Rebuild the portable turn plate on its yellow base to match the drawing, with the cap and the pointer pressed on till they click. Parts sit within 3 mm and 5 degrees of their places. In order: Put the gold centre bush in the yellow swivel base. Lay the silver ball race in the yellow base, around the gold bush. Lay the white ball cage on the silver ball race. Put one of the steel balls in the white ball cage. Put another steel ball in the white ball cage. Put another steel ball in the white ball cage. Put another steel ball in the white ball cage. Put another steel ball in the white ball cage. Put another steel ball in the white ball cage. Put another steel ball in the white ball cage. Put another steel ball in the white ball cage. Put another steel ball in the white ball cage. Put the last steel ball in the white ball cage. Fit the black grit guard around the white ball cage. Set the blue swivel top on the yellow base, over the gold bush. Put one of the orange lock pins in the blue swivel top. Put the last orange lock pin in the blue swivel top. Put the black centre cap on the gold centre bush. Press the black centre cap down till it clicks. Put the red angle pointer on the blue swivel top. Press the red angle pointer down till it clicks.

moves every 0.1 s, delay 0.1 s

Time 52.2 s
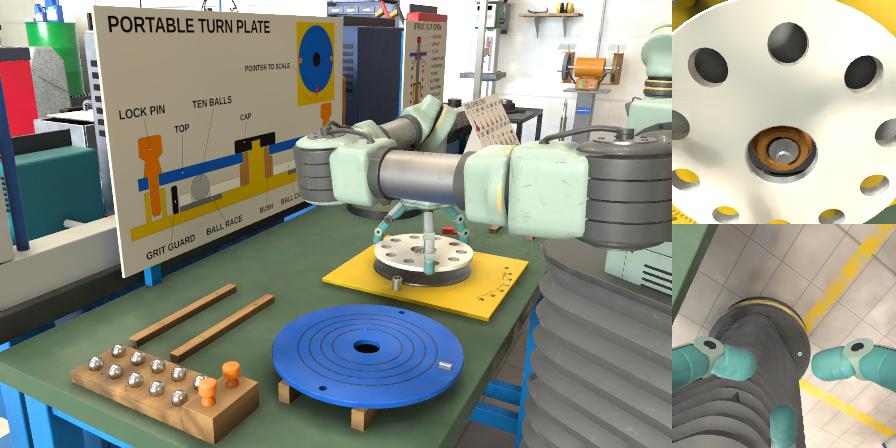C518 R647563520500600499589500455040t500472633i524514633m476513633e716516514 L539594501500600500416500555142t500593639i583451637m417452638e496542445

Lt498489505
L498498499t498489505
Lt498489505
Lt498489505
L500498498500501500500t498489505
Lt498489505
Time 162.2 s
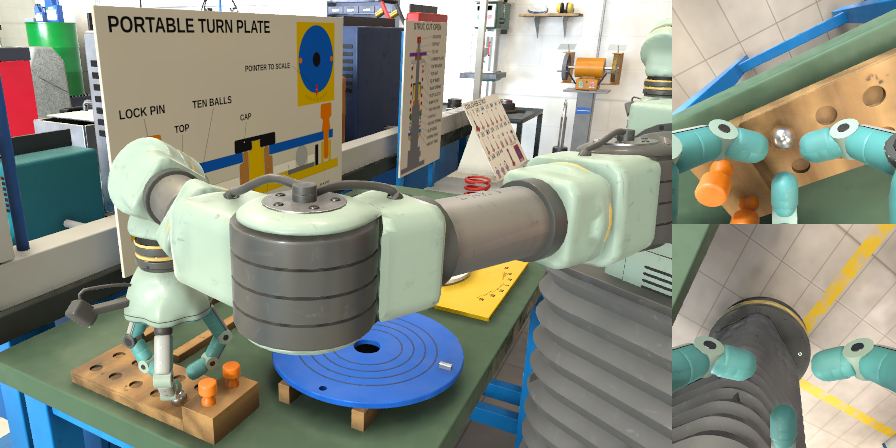C518 R646562519500600500589500455040t500472633i524514633m476513633e715517514 L452595395501600500410501544024t500520632i517490632m482490632e492535338

L501517500
hold
L501504500
hold
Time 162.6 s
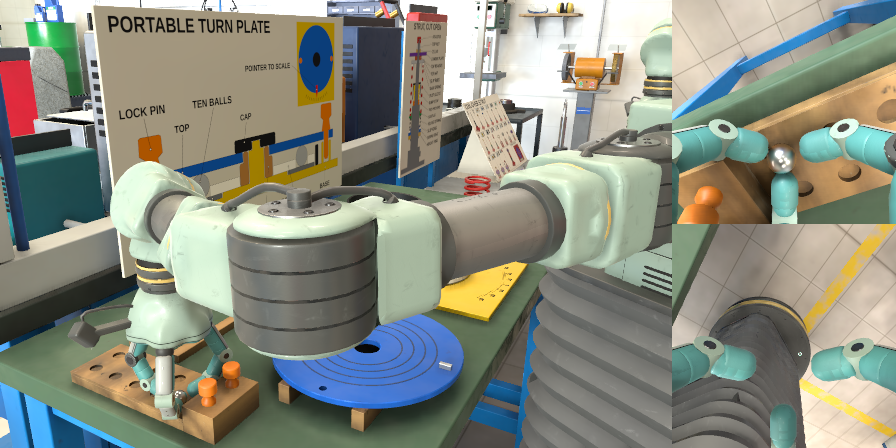C518 R646562519500600500589500455040t500472633i524514633m476513633e715517514 L452601396501600500410501544024t500520632i517490632m482490632e492536338

Lt500496500i497502500m504502500
Lt500495500i496502500
Li496502500m504502500
Lt500496500i496503500m504502500
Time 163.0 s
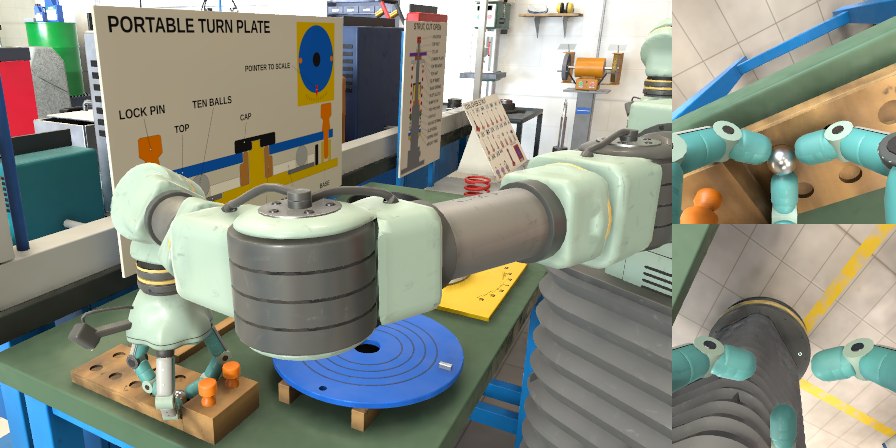C518 R646562519500600500589500455040t500472633i524514633m476513633e715517514 L452601396501600500410501544017t500515632i515491633m485492633e492536338

Lt500499500i501500500m500499500
Lt500500499i497502498m503501498
Lt500498497i494503496m506503496
Lt500496497i492504495m508504495
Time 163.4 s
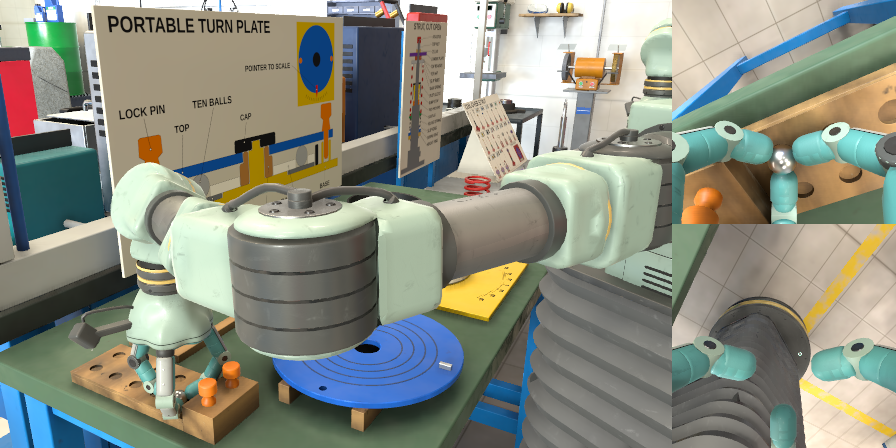C518 R646562519500600500589500455040t500472633i524514633m476513633e715517514 L452601396501600500410501544015t500515632i514492632m486492632e492536338

Lm507504496
hold
hold
L501492499
